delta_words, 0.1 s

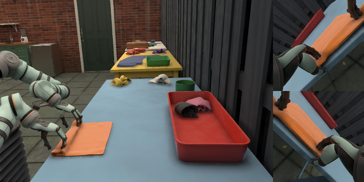R -309 407 703, 12 99 -1, 99 -12 -5, 39, tips 12 14 104, 18 65 105, 3 66 105. L -300 407 881, 13 99 0, -99 13 5, 39, tips 12 -15 105, 18 -66 106, 4 -66 105. Base. Camera 425, -1 29 96, 100 4 0

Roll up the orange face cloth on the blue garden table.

R left 11 down 4 away 1 tipright 6 close 1t500501500i500499500m500499500 L left 13 down 5 away 1 tipright 6 close 1t500500500i500501500m499502500 B500500500
